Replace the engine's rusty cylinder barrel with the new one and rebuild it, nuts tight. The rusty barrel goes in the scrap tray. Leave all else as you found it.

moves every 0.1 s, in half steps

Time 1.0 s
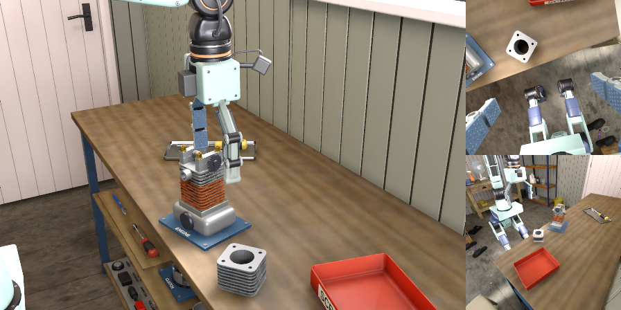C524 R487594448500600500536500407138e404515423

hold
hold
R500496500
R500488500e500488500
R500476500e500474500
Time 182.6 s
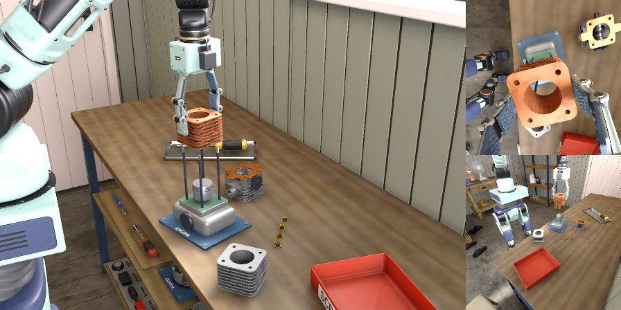C524 R477602524500600499575501567079e468496445

Re496496499
hold
R499496499
hold
R504494496500502500500
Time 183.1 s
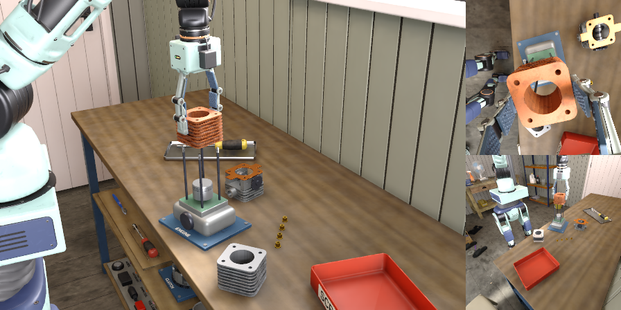C524 R477602524500600499575501567079e468496445

R513494487500506500500
R526494473501512499500
R543494455501520499500
R558494440500528500500
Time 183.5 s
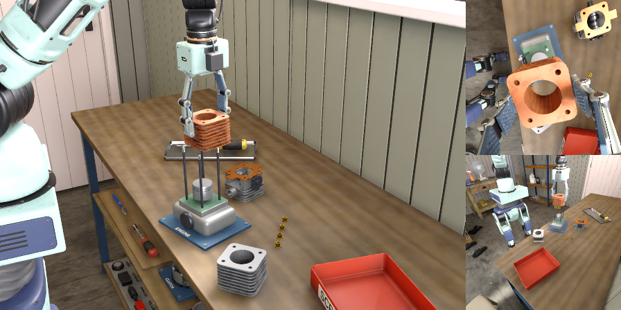C524 R483602519500600500580500559079e467495441

R570496428499532501500
R575498422500534500500
R575500422499532499500e501504453
R574506427499530499500e506510459
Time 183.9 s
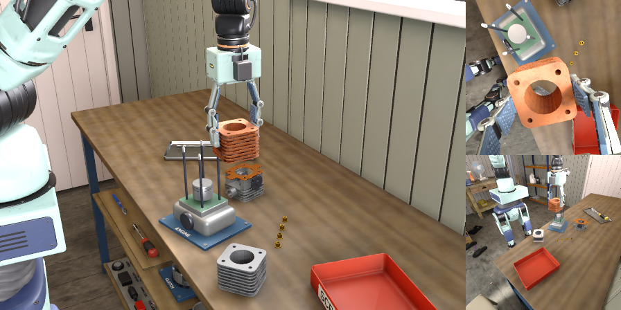C524 R499603502500600500593500538079e467495430

R574516427500526500500
R574526427500522500500
R571530427499518499500
R570534428499516499500
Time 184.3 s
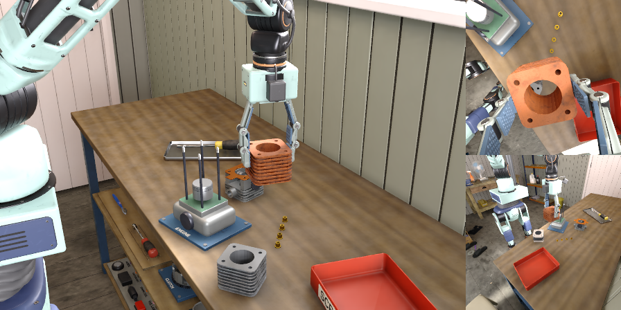C524 R515609486499600499598501521079e470499423

R570534431500516497500
R571536427500516497500
R568534430500516500500e525544468
R571534430500516500500e526548470
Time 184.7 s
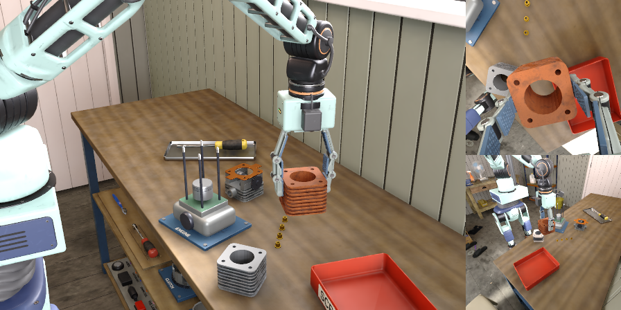C524 R530618471499600500600501509079e476508417

R572534428500516497500
R570534428500516497500
R570534428499516499500
R568536432500516500500
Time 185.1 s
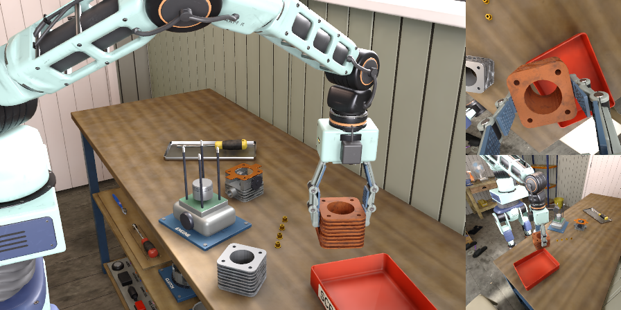C524 R546628455499600500600501497079e481518413

R564540437500514497500
R552540447500512497500
R538540461500508497500
R522536480499504499500e514542497
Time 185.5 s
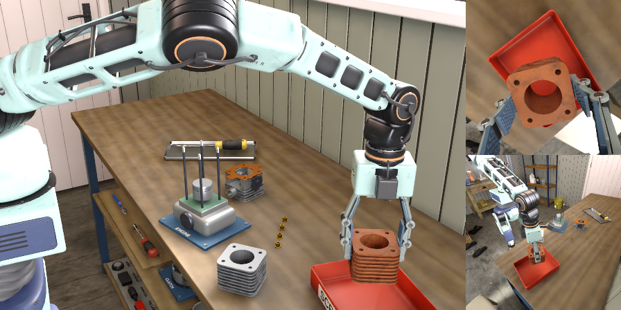C524 R558638443499600500599501488079e486530411

R510524493499502499500e508528497
R501510501e501508499
Re501498501
hold
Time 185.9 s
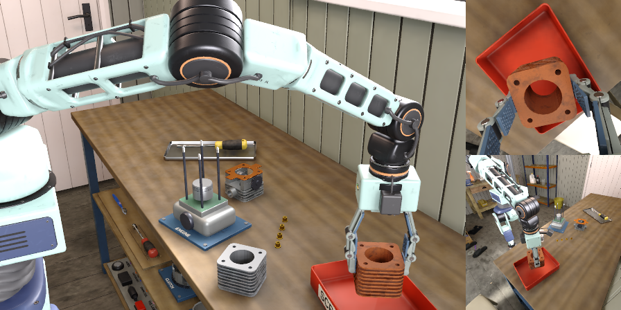C524 R559643443500600499599500487079e487534411

hold
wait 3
R499490499
hold
hold
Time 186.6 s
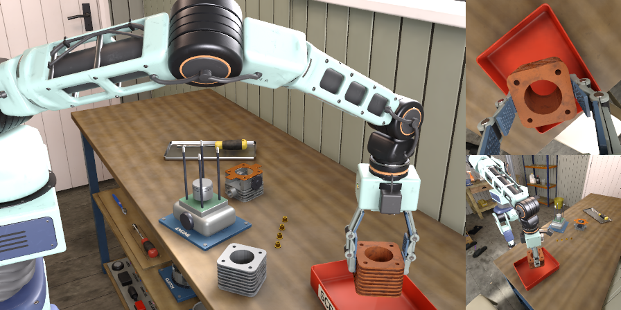C524 R559642442500600500599500487079e487534411

R499494501
hold
hold
R499500499
R497510497
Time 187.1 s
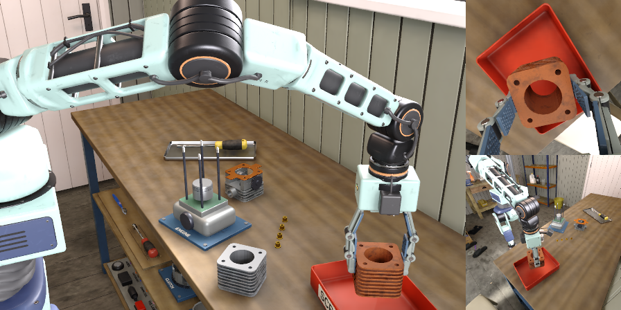C524 R559643442500600500599500487079e487534411

R497526497
R497538497
R497544497
R499540499
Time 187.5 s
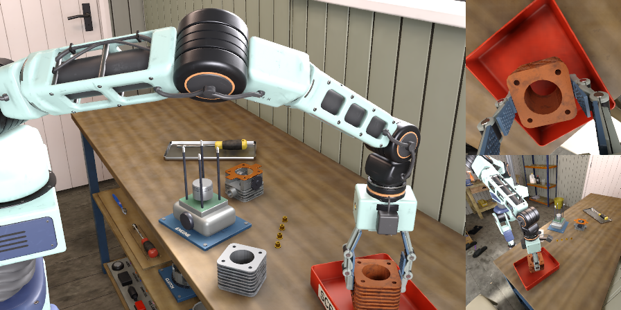C524 R559653442500600500599500487079e488539411

R499528501
R500518500
R500508500
R499506499500500500520
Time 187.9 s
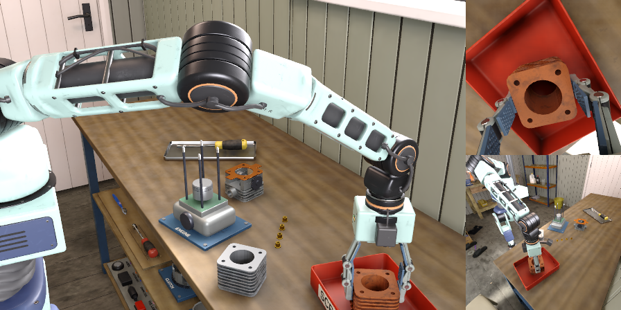C524 R559658442500600500599500487079e490543412

hold
R497502500500502500500
hold
hold
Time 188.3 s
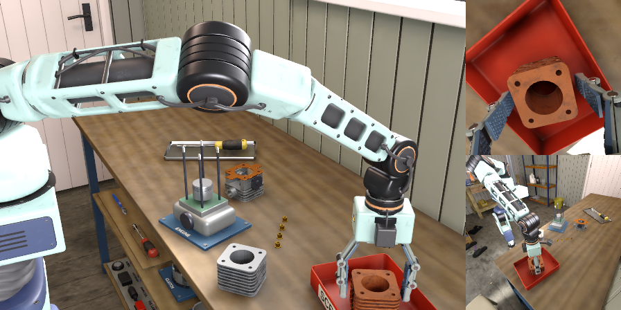C524 R559658442500600500599500487100e490543412

hold
R500500500
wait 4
R500502500
R501502499
hold
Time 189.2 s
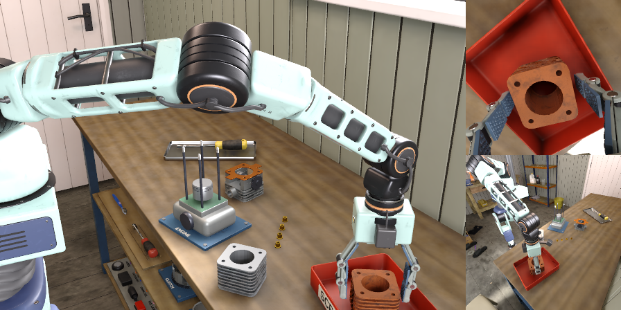C524 R559658442500600500599500487100e490544412

R500500500
hold
hold
R500490500
R500478500
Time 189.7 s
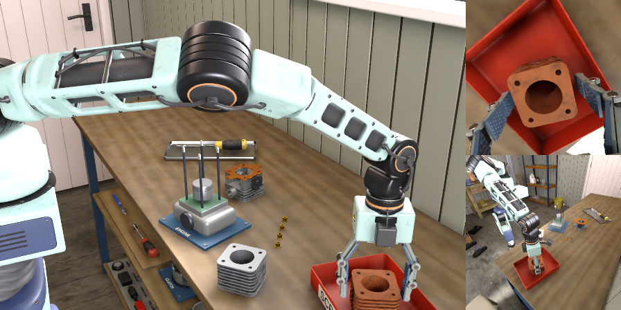C524 R559657442500600500599500487100e490543412

R496462501
R492448503
R476444510500504500500
R459452519500506500503
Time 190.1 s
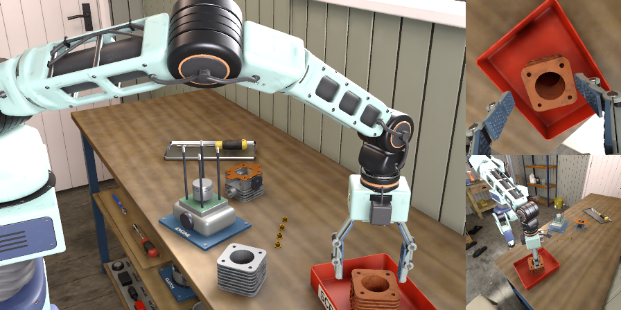C524 R555646444500600500599500485100e487534411

R440468528500508500500e477444489
R424484532500512503505
R414494537500514503500
R409498540501514501500
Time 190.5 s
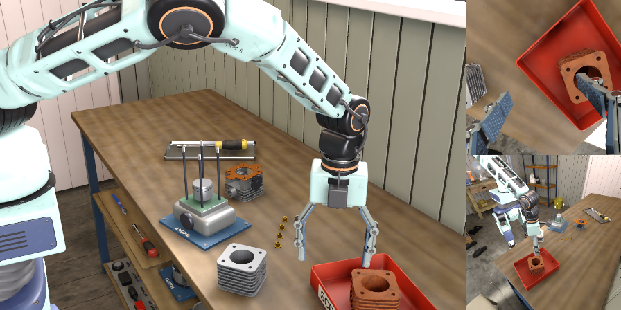C524 R538643451500600500597500476105e482521410

R407498541501512501500
R409498540500512503504
R410498541500514503500e482458524
R410500538499514501500e482460527
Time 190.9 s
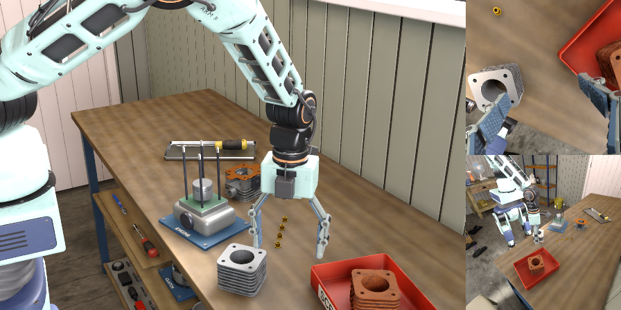C524 R518643459500600500594500466109e477510415

R413502538500512500500
R417504537501512501503
R433508529500510503500
R452512521500506503500
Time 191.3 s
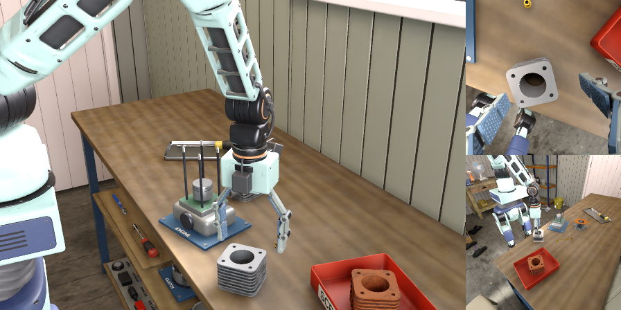C524 R502644466501600500591499459112e474503423

R471516513500504503500
R486512506
hold
R500502500
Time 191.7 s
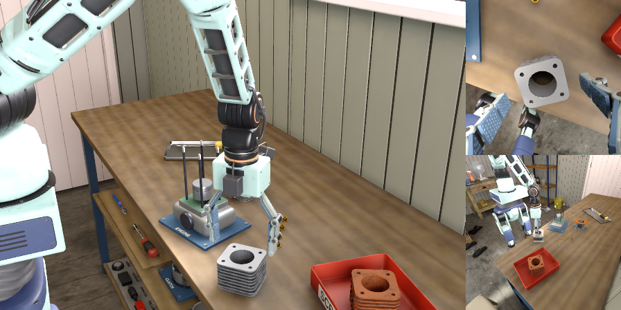C524 R499646467500600500591500457112e474503426

hold
hold
R499508501500500500495
R497516500500500500490
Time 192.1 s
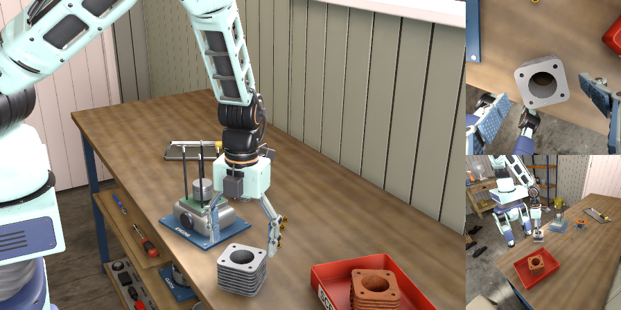C524 R499648468500600500591500458108e475504427

R497532500
R497546500
R497548500
R500540500
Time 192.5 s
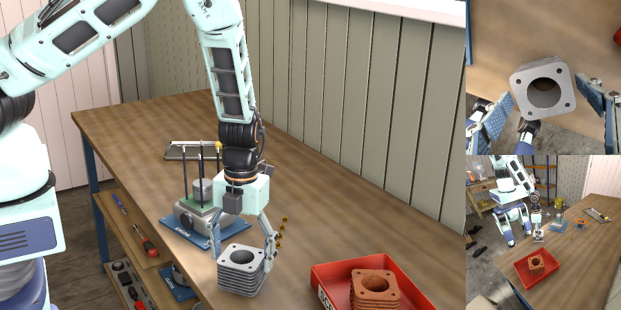C524 R498657468499600500591501458102e479509431

R500526500
R500514500
R500506500
hold
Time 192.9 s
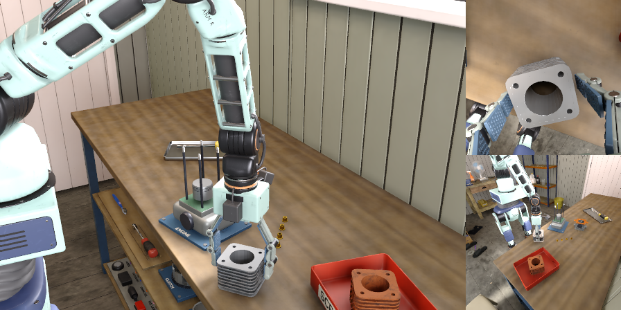C524 R498660468500600500591500458102e481511433

hold
R500500500500500500464
hold
hold
hold
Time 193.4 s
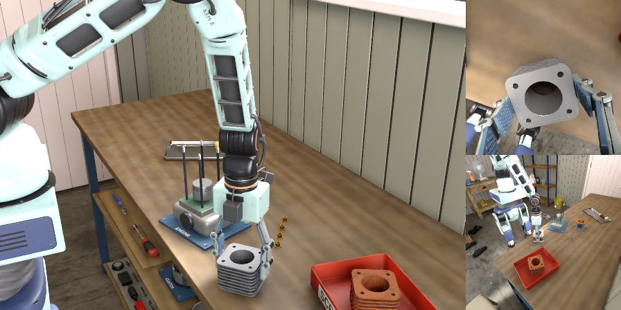C524 R498660468500600500591500458084e481511433

hold
hold
R500498500
R500488500e494494489
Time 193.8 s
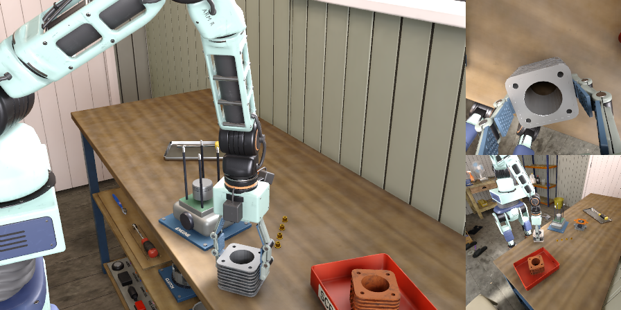C524 R498660468500600500591500458083e481511433

R500474500e488484483
R500448503e476466476
R499426504e464452474
R497402511501502499500e451442472
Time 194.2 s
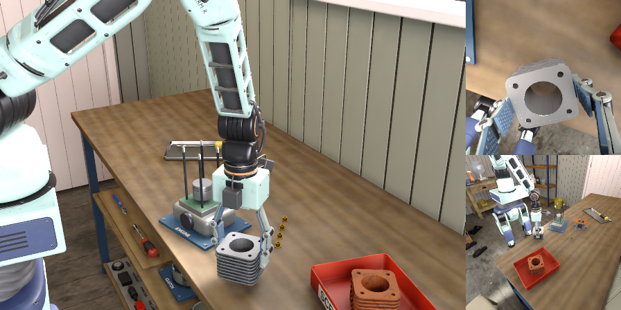C524 R498651468499600500591500458083e476506429

R493394521501504499500e446440481
R489396534500506500500e448446497
R484400546500508500500e449450504
R481402551500510500500
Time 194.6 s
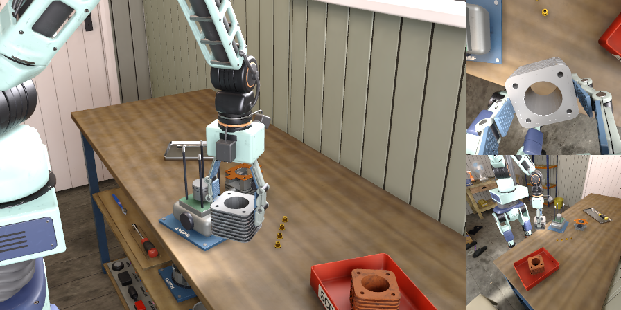C524 R496629475500600500589500453083e465493426

R480406550500510500500
R481408554500510500500
R481412557500510500500
R478428565501512499500
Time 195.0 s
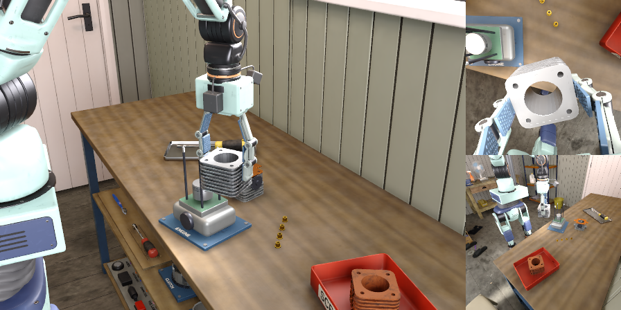C524 R491610486500600499585500447083e454484430

R473446574501514499500
R469466584500518500500e501500542
R466482592500520500500
R465494597501520501500
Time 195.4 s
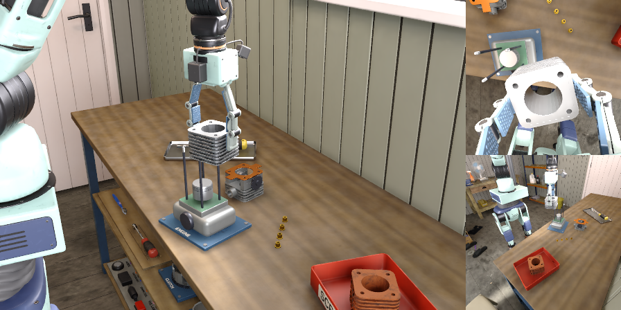C524 R485603504500600499577499436083e453483440

R465498594503520500500
R470500580501518499500
R477502561501512499500
R486502537501508501500
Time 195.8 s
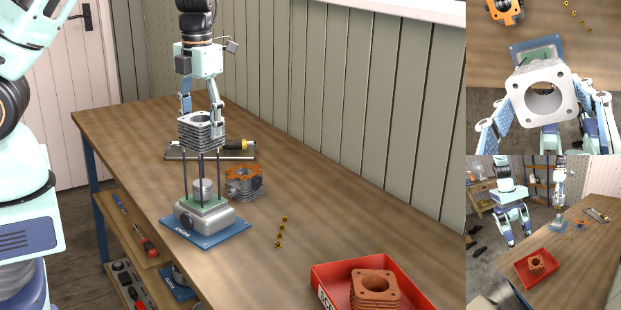C524 R478604522500600499568499427083e455486452

R495500517
R499498504
R497496500501500499500
R499494499
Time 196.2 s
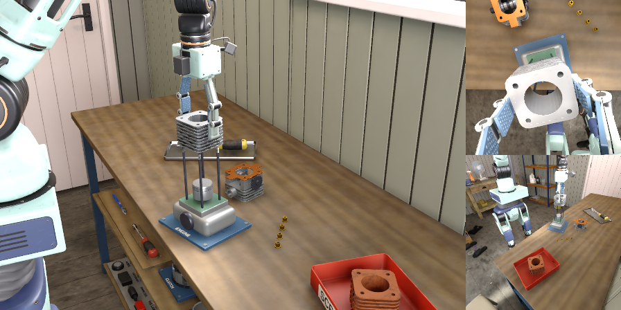C524 R477605524500600500566500425083e456487454

hold
hold
hold
R499496499
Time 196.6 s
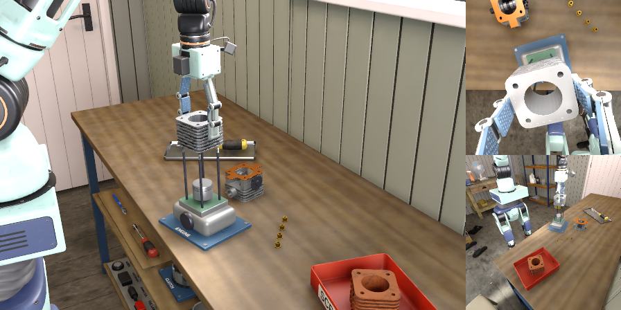C524 R477605524500600500567500425083e456487454

R499498499
R499504499
R499510499500502500500
R499516499
